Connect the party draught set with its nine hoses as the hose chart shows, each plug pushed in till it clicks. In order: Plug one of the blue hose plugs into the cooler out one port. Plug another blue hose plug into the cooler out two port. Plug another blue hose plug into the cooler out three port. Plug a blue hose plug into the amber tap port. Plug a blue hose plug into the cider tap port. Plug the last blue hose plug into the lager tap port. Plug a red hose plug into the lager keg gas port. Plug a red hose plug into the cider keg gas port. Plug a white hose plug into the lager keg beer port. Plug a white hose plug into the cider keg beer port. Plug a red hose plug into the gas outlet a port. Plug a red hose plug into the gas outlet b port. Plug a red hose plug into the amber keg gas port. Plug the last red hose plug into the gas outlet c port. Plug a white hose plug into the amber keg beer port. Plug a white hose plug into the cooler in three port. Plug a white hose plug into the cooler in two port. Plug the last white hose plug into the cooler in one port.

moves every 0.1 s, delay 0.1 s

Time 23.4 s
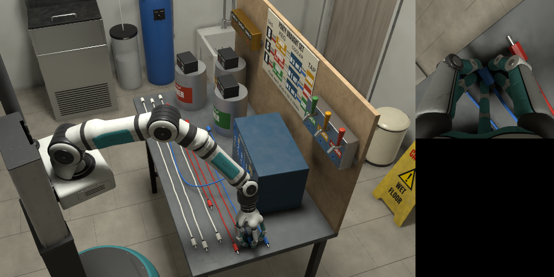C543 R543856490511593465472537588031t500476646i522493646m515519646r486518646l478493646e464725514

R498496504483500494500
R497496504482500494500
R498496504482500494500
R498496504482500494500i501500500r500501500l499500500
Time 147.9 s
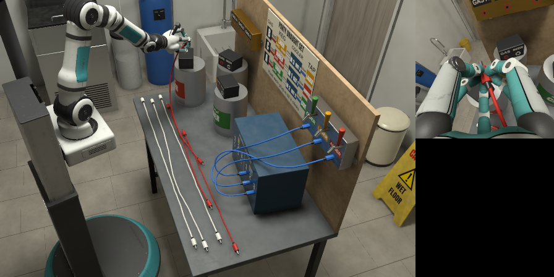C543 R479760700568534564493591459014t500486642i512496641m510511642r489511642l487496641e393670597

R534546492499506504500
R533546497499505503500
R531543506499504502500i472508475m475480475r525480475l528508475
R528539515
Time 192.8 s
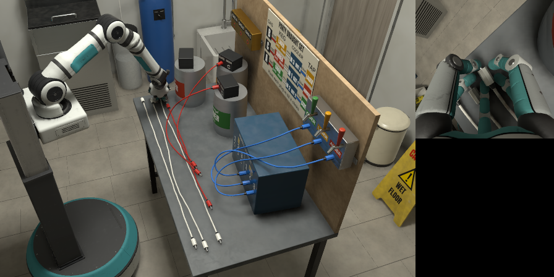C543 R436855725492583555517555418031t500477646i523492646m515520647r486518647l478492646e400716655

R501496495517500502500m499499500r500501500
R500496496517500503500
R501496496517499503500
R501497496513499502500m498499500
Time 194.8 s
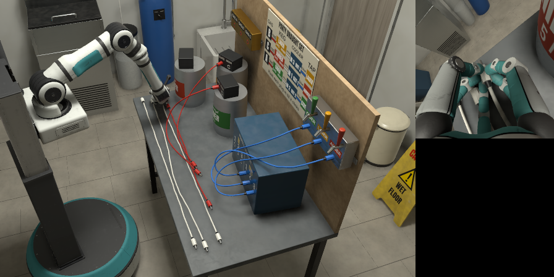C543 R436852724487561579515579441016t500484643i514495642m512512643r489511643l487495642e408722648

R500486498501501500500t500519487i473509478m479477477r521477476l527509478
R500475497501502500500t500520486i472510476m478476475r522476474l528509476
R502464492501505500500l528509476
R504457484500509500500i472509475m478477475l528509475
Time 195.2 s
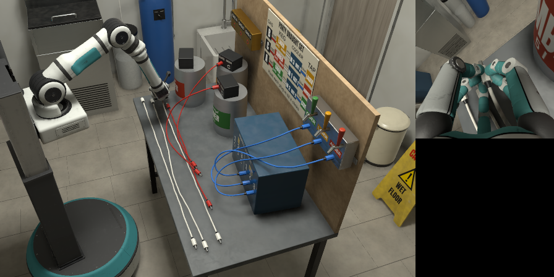C543 R437844723489560579513580441014t500486642i513496642m511511642r489511642l488496642e407717647

R506452476500511500500t500519486r523477474
R508451471501513500500
R510451468501515500500m477477475
R510452466501516500500
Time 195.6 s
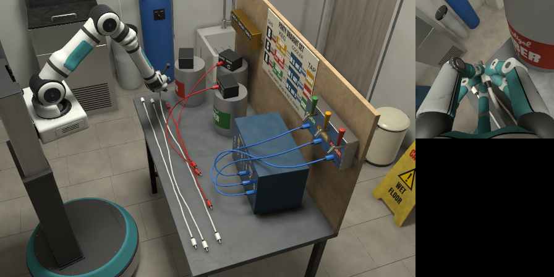C543 R440824712504559581502581441014t500486642i513496641m511511642r489511642l488496641e399698638

R511453466501516499500
R514454466502517499500
R519455468503517498500
R525457470504517497500
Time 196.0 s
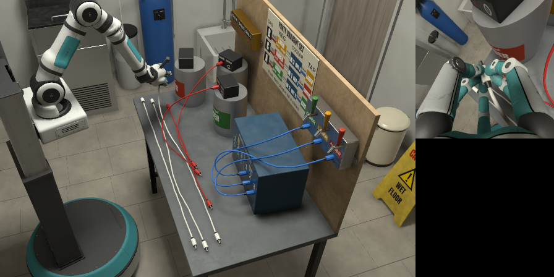C543 R446803697526557578489582444014t500486642i513496641m511512642r489511642l488496641e387681626

R533462474504517497500
R541467478504517497500
R548474485504516496500t500518487m476478475r524477474l529509475
R552481492504514497500
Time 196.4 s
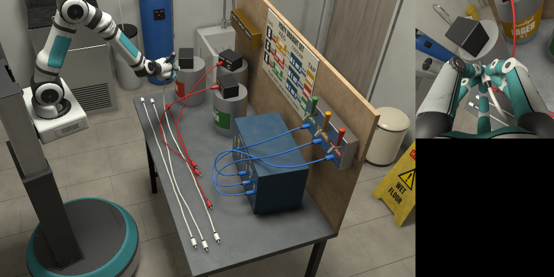C543 R463787687547550572479586454014t500486642i513496641m511512642r489511642l488496641e378674617

R556488497505513498500
R558493501505512498500
R557499505504511498500
R556505508504510498500
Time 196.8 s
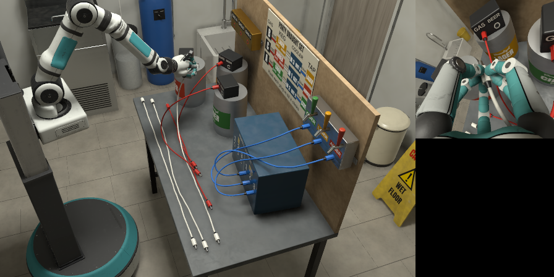C543 R488783686561544565474590464014t500486642i513496641m511512642r489511642l488496642e385678619

R550515512504507499500r525478473
R541525518502504499500
R532528520501502499500
R526526520
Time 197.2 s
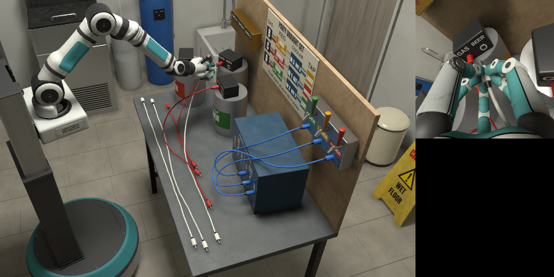C543 R509791692568541561472591470014t500486642i513496641m511512642r489511642l488496642e399691625

R521520517m475478474l529508474
R517514514500500500500
R511508509
hold
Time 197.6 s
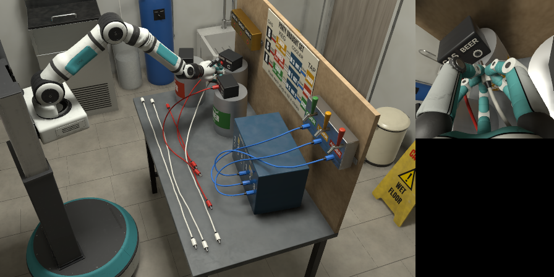C543 R518799699568541561472591471014t500486642i513496641m511512642r489511642l488496641e407703630

R499500500
hold
Rt500517488i472509475r526478473
R500499500
hold
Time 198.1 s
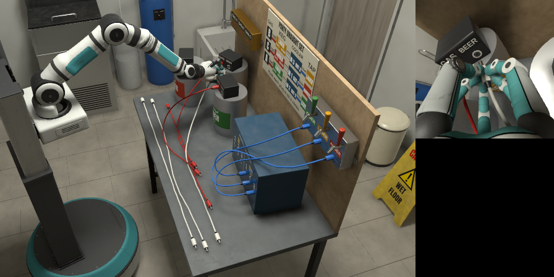C543 R519799699568541561472591471014t500486642i513496641m511512642r489511642l488496641e408704631

R502498503498501502500
R504497506497501504500
R504497508496501505500m474479474r527478473
R505497506496501505500
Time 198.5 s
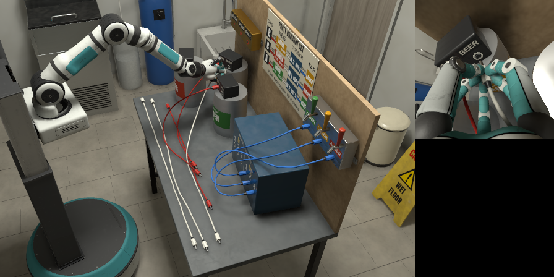C543 R520799701567544560469590469014t500486642i513496641m511512642r490511642l488496641e408704631

R505497504
R504499503
R504499504
R505498504
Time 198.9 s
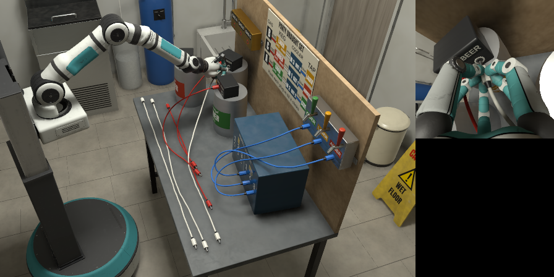C543 R522799704565549558465587466014t500486642i513496641m510512642r490511643l488496641e408706633

R507498506
R509500508t500516489m474478473r528478472
R510500509
R510500509
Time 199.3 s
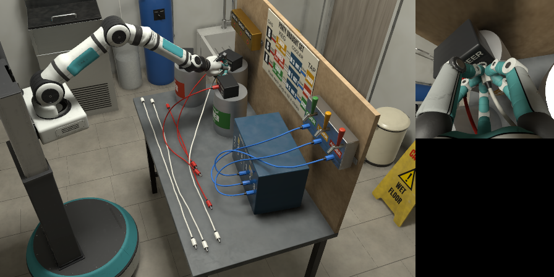C543 R525799706565549558465587466014t500487642i513496641m510512642r490511643l488496641e409708634

R510501509t500519486i472508477m480474475r521474474l528509477
R506500506
R504500503
R501500501
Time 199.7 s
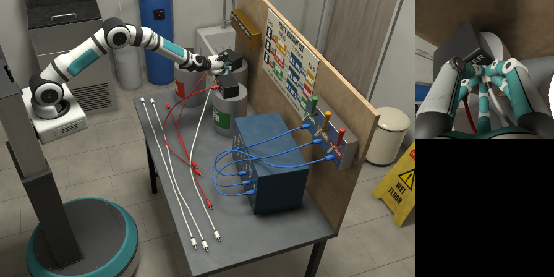C543 R526799707565549557465587466014t500487641i513497641m511512642r489511643l488497641e410710634

R500500500
R499499499
R499499499
hold
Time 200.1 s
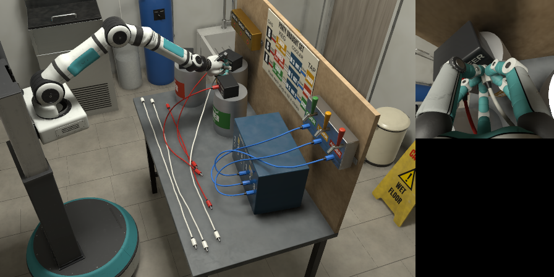C543 R526799707565549558465587466014t500487641i513496641m511512642r489511643l488496641e410709634

hold
R500499500t500514491i479507485m485482484r516481483l521507484
Rt500504497i493502496m495494496r505494496l507502496
R499499499t500499500i500500501m500500501r500500501l500500501
R497499498i501500500m500501500r500501500l499500500
R494499495
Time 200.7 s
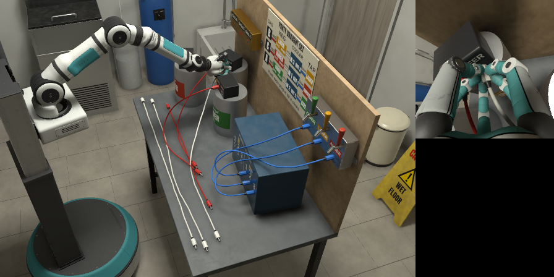C543 R525799706565549558465587466016t500485642i514496642m512512643r488511643l487496642e410709634

R491498493t500500499i500500499m500500499r500500499l500500499
R487497490t500497500i502500499m501502499r499502499l497499499
R484493488t500492502i507498501m503506501r496507501l492497502
R483483487t500490503i511497502m504508502r496509502l490497503
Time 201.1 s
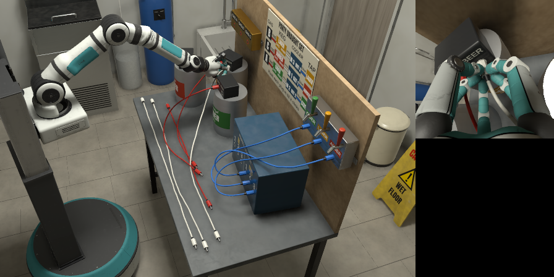C543 R522798704565549558465587466019t500484642i516495642m513513643r488512643l486495642e408705633

R482473487t500491504i509497504m503507503r497508503l491497504
R478463484499498500500i506498503m502505502r498505502l493498503
R472459481498496500500t500496502i503499502r499503502
R459466484497493501500r499502501
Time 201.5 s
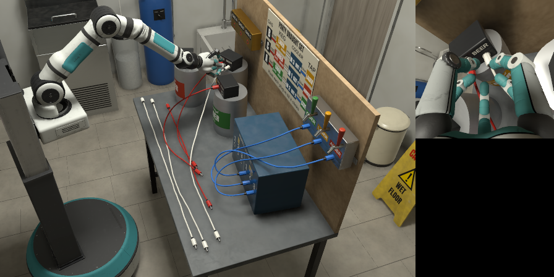C543 R514788698565549558465587465037t500473646i526492646m516521646r484521646l475492645e400693628

R446478491496490503500
R440487497494488505500
R439493501493486505500
R438497502493485505500
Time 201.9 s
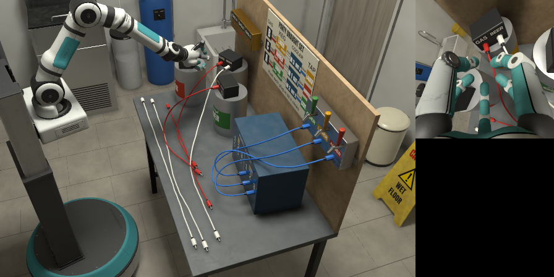C543 R492777694555555563468584456041t500471647i527492646m517523646r483523647l473492646e385679621

R438501503492485505500
R439506505490484505500
R441512508489483506500
R445520511487482507500
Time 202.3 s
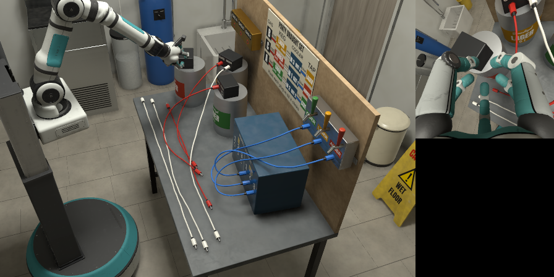C543 R465777696537566566475575439041t500471647i527492646m517523646r483523647l473492646e372672618

R450528513486482507500
R458535515485483506500
R466541516485483505500
R473546518484484504500
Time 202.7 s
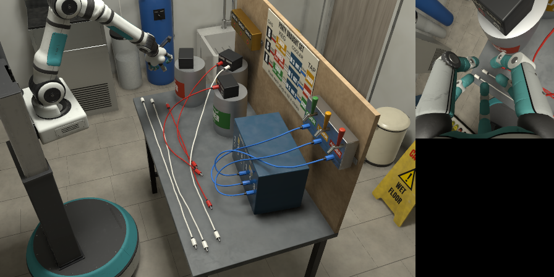C543 R443790702515581557487559420041t500471647i527492646m517523646r483523647l473492646e371672622

R479550519483484503500
R482552519483485502500
R484554518484485500500
R485554517485486498500
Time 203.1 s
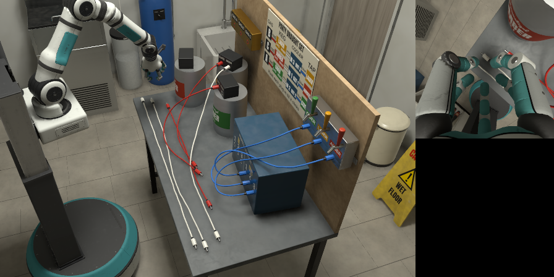C543 R433812710499593536505536407041t500471647i527492646m517523646r483523647l473492646e380682637

R487552514486488498500
R490546510489490498500
R494540506491492497500
R497532503493494497500
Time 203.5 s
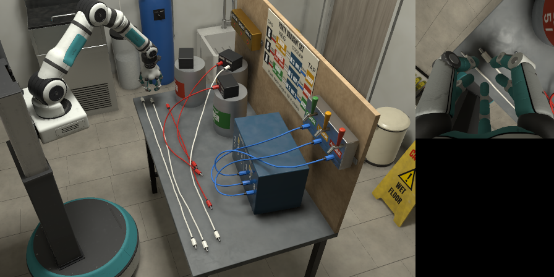C543 R427836716496599515524516404041t500471647i527492646m517523646r483523647l473492646e385698654

R498524500495497498500
R499513499498499499500
hold
hold
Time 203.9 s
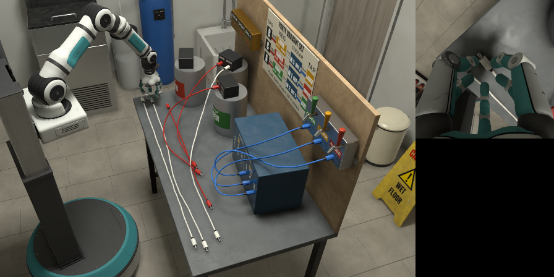C543 R426847717498600507529507405041t500471647i527492646m517523646r483523647l473492646e387707660

R500498498500500500500
hold
R500501499
R499511499
R499521498
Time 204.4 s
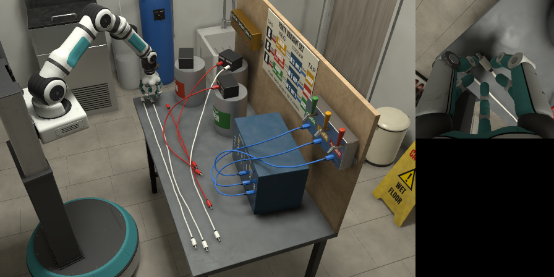C543 R427847717498600507529507405041t500471647i527492646m517523646r483523647l473492646e387707660

R500521498
R500516499500500500500t500502500i499500500r501499500l501500500
R499510500t500505500i496501500m498497500r503496500l504501500
R498507501t500505500
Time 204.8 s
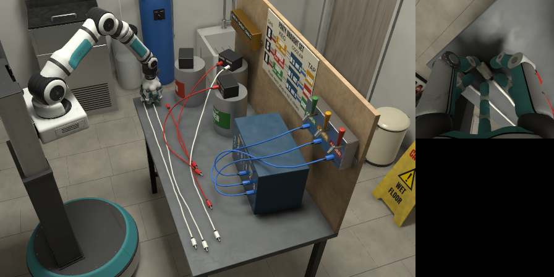C543 R427856717498600506529507405041t500471647i527492646m517523646r483523647l473492646e389713663

R499503500502500500500t500499500m497497500
R500501499504500501500t500501500i499500500m499500500l501500500
R500499497509500503500t500501500m499500500r501499499l501500500
R500497496514500505500
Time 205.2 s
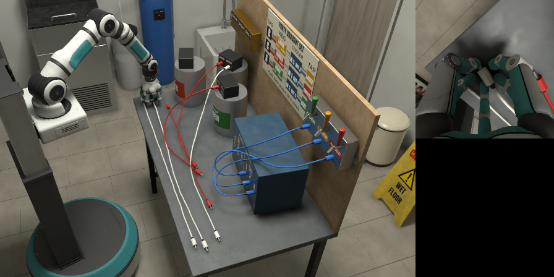C543 R426858718497600509529510405034t500475646i523493646m515520646r485519647l477492646e390714663

R501496496513500504500
R501497497511500503500t500501500i499500500
R500498497509500503500
R500497497509500503500
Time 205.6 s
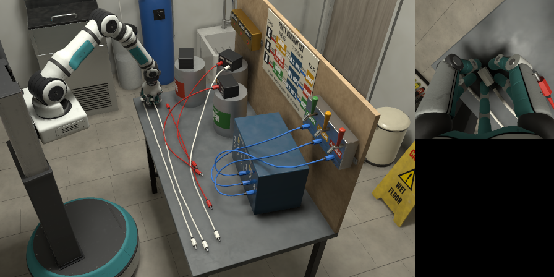C543 R426857717491596527528528408032t500476647i523492646m515521646r486519646l477492646e393712658

R500497496512500504500m499499500r501499500
R501496495515500505500t500501500
R502496495517500505500
R501496496518500505500l501500500
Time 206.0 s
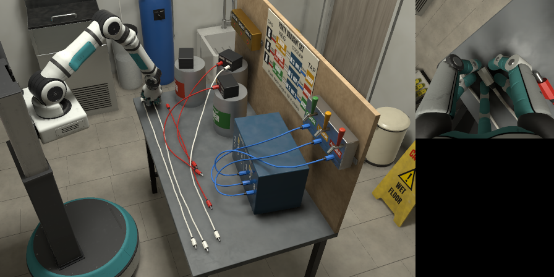C543 R426856716486589543526545415032t500477647i522492646m515520646r486519646l477492646e398712654

R501496495518500506500
R502495495518500506500
R501496495518500505500t500499500m499499500r500501500l500500501
R500497495517500505500
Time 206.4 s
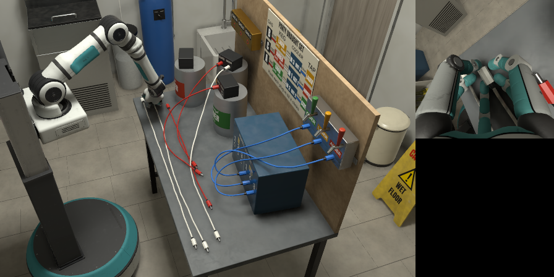C543 R427854716480573565521568430031t500478647i522492646m515520646r486518646l478492646e405716649

R500497496511500503500r500501501
R501498498m499499500
Rl500500499
hold
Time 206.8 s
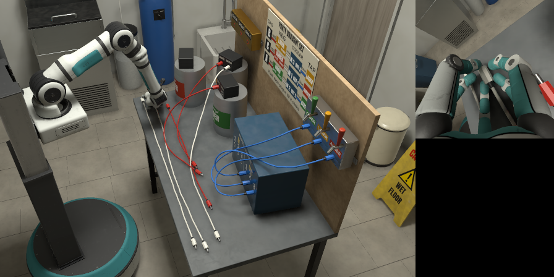C543 R427853715477561576518579442032t500477647i522492646m514519647r486519647l478492647e409720646

hold
Rt500501500m499499500r502498499l501501500
R499498499i499501500m498498499r502497499l501501500
Rt500505498i494502497m495493496r506492496l507503497
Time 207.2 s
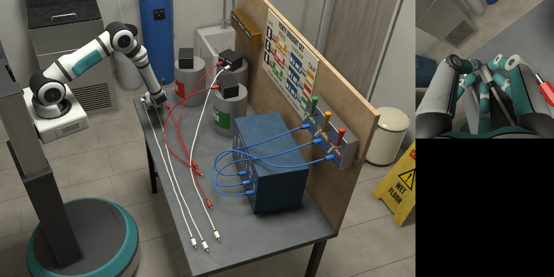C543 R427853715477561576518579442031t500477647i522492646m514519647r486519647l478492646e409720646

R500497499t500509496i487504494m491488493r509488493l513504494
R500497499t500512494i484505491m489486491r511486490l516505491
R500495499t500515491i481507487m486483486r514483485l519506487
R499492499t500518488i479507484m482480481r517480481l522507483
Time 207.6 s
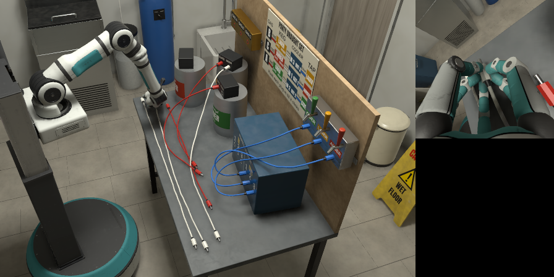C543 R427852715477561576518579442018t500482645i514495642m511512644r489512644l486495643e409720646

R500482497501502501500t500522484i473509478m479476475r521476475l527509477
R503472494501505502500t500522484i472509477m478476475r522476475l528510476
R510464485501511503500t500522484m478476474r522476474l529510475
R516462476501517505500
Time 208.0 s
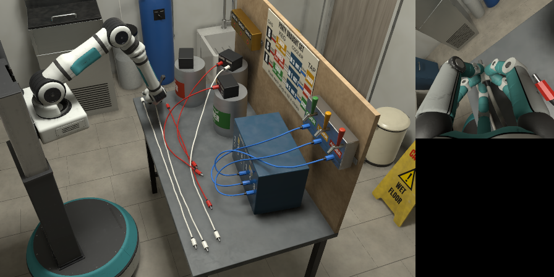C543 R428845714479560577515580442014t500485643i513496641m511511642r489510642l487496642e407714643

R520465469501519506500
R522468467502520507500l529509475
R523471467502521507500
R523474467502521506500
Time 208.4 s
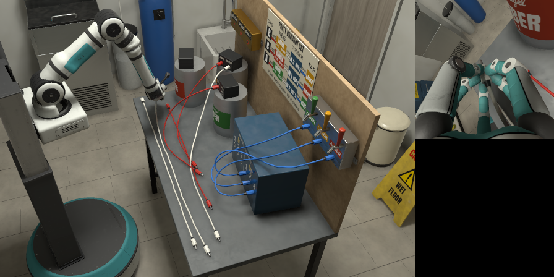C543 R436830702496558582491581442014t500485643i513496641m511511642r489510642l487496642e404700633

R523475467503521506500
R522476466503522506500i472509476m477477474r523477475
R522476466504522505500
R522476467505521505500
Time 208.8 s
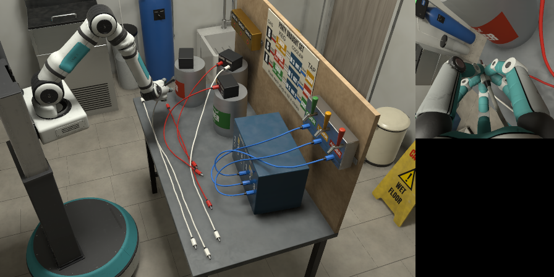C543 R447819687518555582466581453014t500485643i513496641m511511642r489510642l487496642e399690622

R523476467505521505500
R523476467505521504500
R524476466506521503500
R525476466507521503500
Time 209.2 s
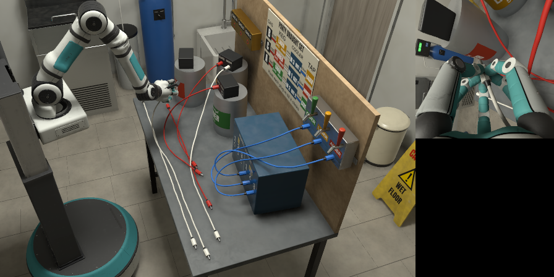C543 R458808673540551577448581473014t500485643i513496641m511511642r490510643l487496642e394683614

R526476465507521503500
R528476465507521502500
R533479465508521501500t500521485m476478474r524478475
R538484466509520501500
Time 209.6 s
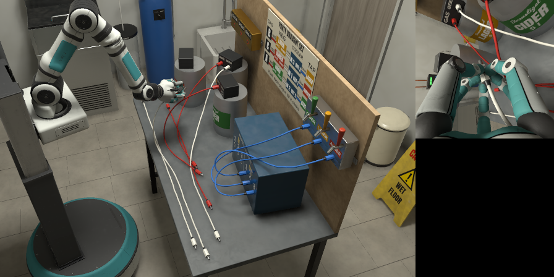C543 R471798657560545566440580500014t500485643i513496641m511511642r490510643l487496642e388678608

R543497476509517502500
R546511489508514502500
R544516500507511501500
R538512506506508500500
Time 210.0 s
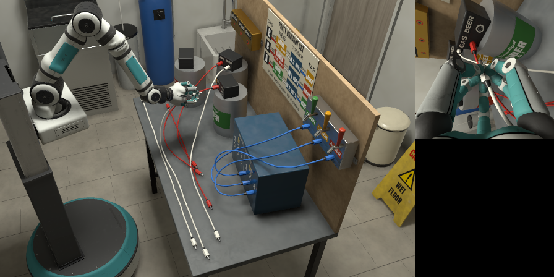C543 R490796646575539554441576526014t500485643i513496641m511511643r490511643l487496642e394682607

R530506508505505499500
R523501508504503498500
R513499506i471508475m475478473l529509474
R504499502
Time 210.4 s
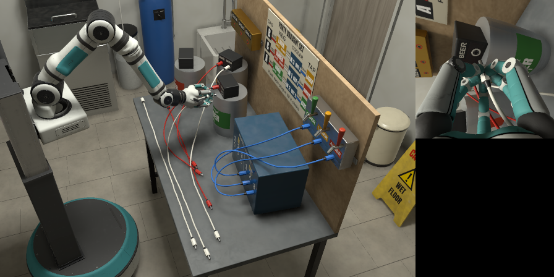C543 R504800649580534550445574537014t500485643i513496641m511511643r490511643l487496642e403690610

hold
hold
Rt500520486m474478473r525479475
hold
R500499501500500501500
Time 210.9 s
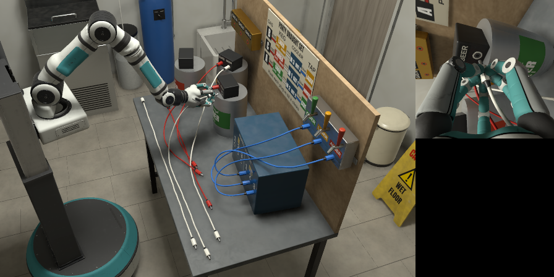C543 R505800650580534550445575538014t500485643i513496641m510511643r490511643l487496642e403691610

R503498502499498503500
R505497502499497504500
R506497502499497504500
R506497502499497504500
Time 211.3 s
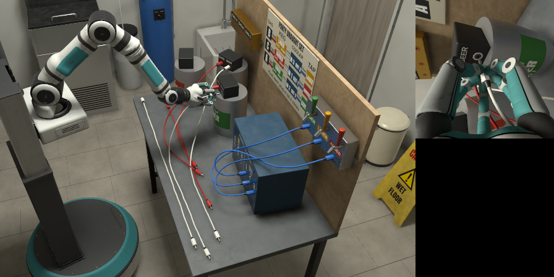C543 R507799651577538552441572535014t500485643i513496641m510511643r490511643l487496642e403691610

R505498502
R505499501
R505500502
R507499502
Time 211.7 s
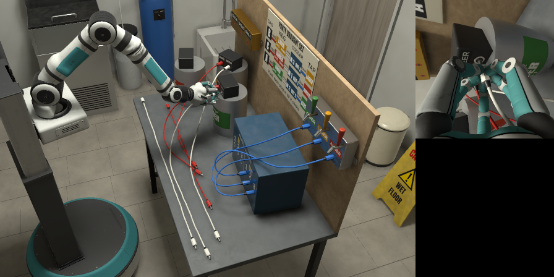C543 R510799652575540553438571534014t500485643i513496641m510511643r490511643l487496642e404691610

R509499503
R513500504m473479473r526479475l530508474
R514500505
R513500505
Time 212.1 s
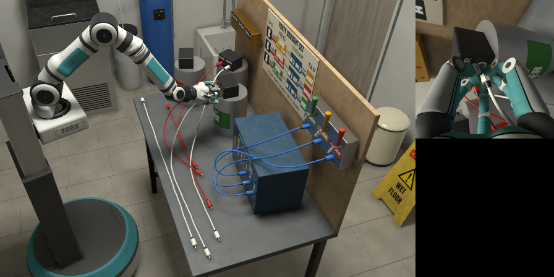C543 R513799653575540553438571533014t500486642i513496641m510512643r490511643l487497641e405693610

Rt500521485i472509477m479474473r521474473l529508476
R506501502
R502501501
R500500500
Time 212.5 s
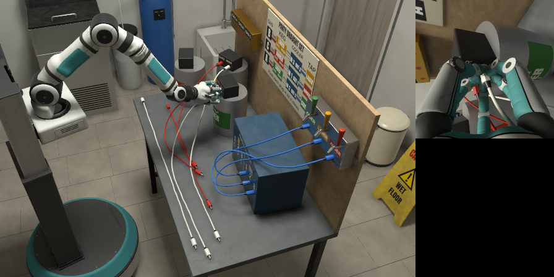C543 R514799653575540553438571533014t500486642i513496641m511511643r490511643l487497641e406694610

R498500500
R497500499
R498499499499500500500
hold
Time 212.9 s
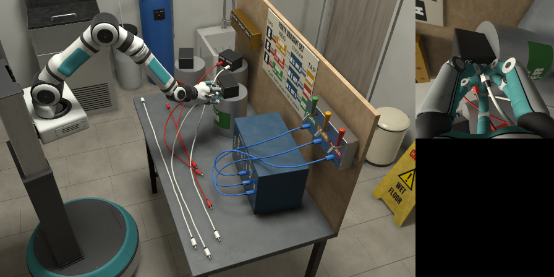C543 R514799653575540553438571534014t500485643i513496641m511511643r489510643l487496642e405693610

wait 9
R498500499
hold
hold
R499500499t500516489i479507484m484482483r516482483l521507484
Rt500505497i493502496m495494496r505494496l507502496
R498500499t500499500i500500501m500500501r500500501l500500501
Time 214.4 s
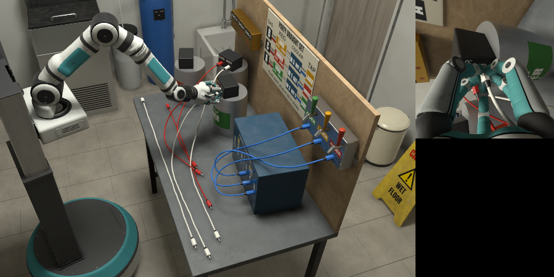C543 R514799653575540553438571533014t500485643i513496641m511511643r489510643l487496642e405693610

R496499499i501500500m500501500r500501500l499500500
R492499498t500500499
R489499496i500500499m500500499r500500499l500500499
R485498494t500498499i502500499m501502499r499502499l498500499
